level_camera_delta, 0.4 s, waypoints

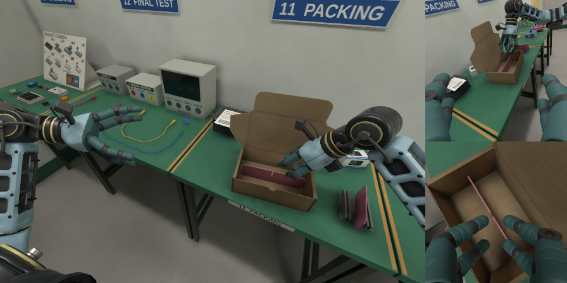R 220 392 332, -32 88 34, 75 2 66, 17, tips 19 -17 131, 19 17 131, -19 17 131, -19 -17 131. L -191 273 325, 96 22 15, 8 30 -95, 112, tips 19 66 131, 19 -66 131, -19 -66 131, -19 66 131. Base. Camera 503, 0 67 74, 100 0 0

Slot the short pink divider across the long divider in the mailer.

R567500463494564499499t500501500i500499500m500499500r500501500 L500500500500500500500 B500500500
